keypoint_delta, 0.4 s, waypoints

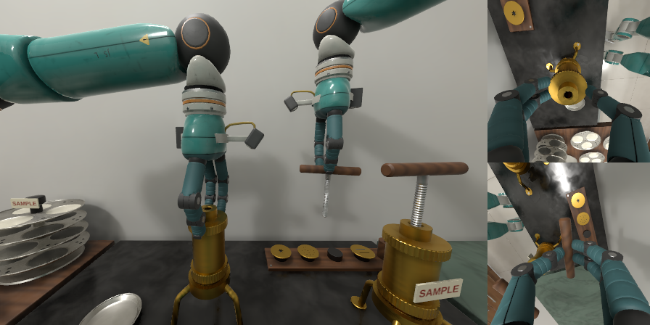R 159 45 305, 1 100 -1, 29 1 96, 9, tips 0 -14 145, 12 12 147, -12 13 146. L -55 114 236, -1 100 0, -13 0 -99, 50, tips 0 33 145, 12 -34 146, -12 -33 146. Camera 292, 0 14 99, 100 0 0

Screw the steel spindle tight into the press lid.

R489496497503501507492500491t500517493i500487495m500488495 L501500500461500541538500459t500491499i500508499m500508499
